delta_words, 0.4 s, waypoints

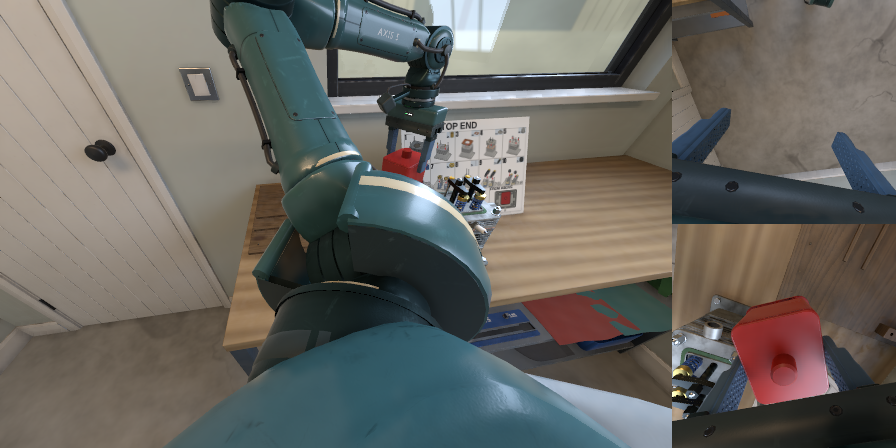R 164 225 502, 0 100 1, -68 -1 73, 75. L -459 230 -36, 0 100 0, -22 0 -98, 110. Base. Head -77 40. Camera 455, 0 64 77, 100 0 0

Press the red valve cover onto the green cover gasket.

R right 62 up 63 near 33 ccw 27 close 10 L right 0 B500500500 E501500
